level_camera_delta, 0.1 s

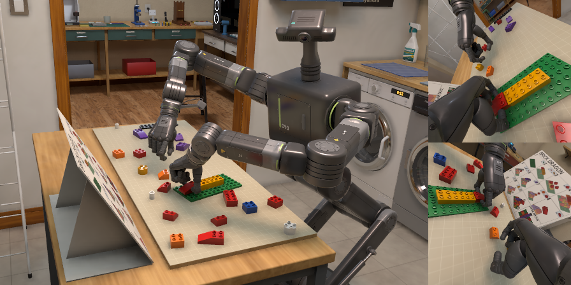R -130 585 1383, -1 100 0, -26 0 -96, 15, tips 17 26 106, 17 69 107, 6 43 74, -10 40 66, -21 39 60. L -49 618 1229, 0 100 -1, 60 -1 -80, 16, tips 17 -25 107, 17 -67 108, 6 -45 63, -10 -42 56, -22 -41 51. Base. Camera 642, 1 35 94, 100 -4 0

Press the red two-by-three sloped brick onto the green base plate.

R500500500500500500499t500500500i500500501m500500500r500500500l500500500 L501501500500500500485t501487495i502513494m500500500r500501500l500500500 B500500500
